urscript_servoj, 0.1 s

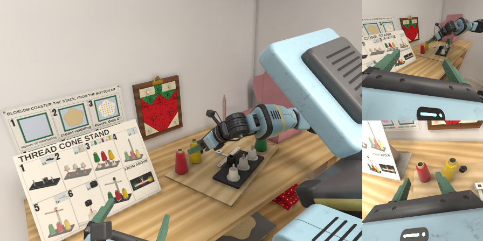R joints 124 12 -87 81 -133 57 57, 704 51 150, 74 33 -59, 41 -91 0, 65. L joints 21 49 58 122 120 -69 132, 406 425 265, 72 -69 -7, -68 -68 -27, 110. Torso joints 298. Base. Camera 25 543 633, 77 -49 -40, -56 -82 -8
servoj([2.1689, 0.2150, -1.5169, 1.4221, -2.3230, 0.9998, 0.9974]) # right
rq_move(104) # right
servoj([0.3711, 0.8523, 1.0049, 2.1284, 2.0906, -1.2097, 2.3051]) # left
rq_move(0) # left
set_torso([0.298])
set_base([0.000, 0.000, 0.0000])

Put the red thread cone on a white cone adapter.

servoj([2.1537, 0.1199, -1.5203, 1.2737, -2.3661, 0.9827, 1.0127]) # right
servoj([0.3713, 0.8522, 1.0051, 2.1295, 2.0908, -1.2092, 2.3056]) # left
set_base([0.000, 0.000, 0.0001])
